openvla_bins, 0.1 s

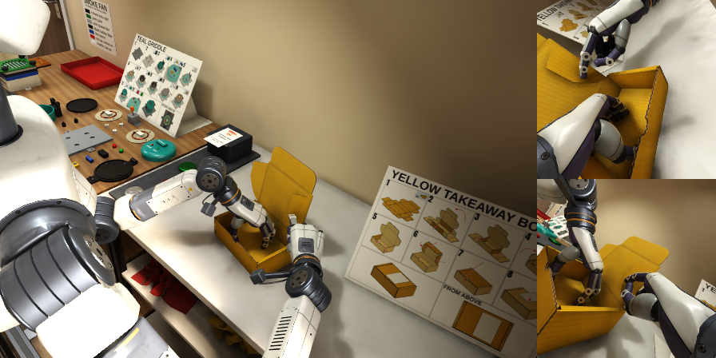R 69 157 983, -1 21 98, 8 -97 21, 0, tips 33 78 94, 31 109 122, 5 40 64, -10 37 59, -22 38 54. L -49 167 1056, -6 81 59, -99 -13 8, 60, tips 15 -9 124, 21 -84 125, 4 -85 125, -13 -84 122, -27 -87 109. Base. Camera 1575, 6 -81 -59

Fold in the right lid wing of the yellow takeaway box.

128 128 128 128 128 128 0 128 128 128 128 128 128 128 128 128 128 128 128 128 128 128 128 128 128 128 128 128 164 128 128 128 128 128 128 128 128 128 128 128 128 128 128 128 128 128 128
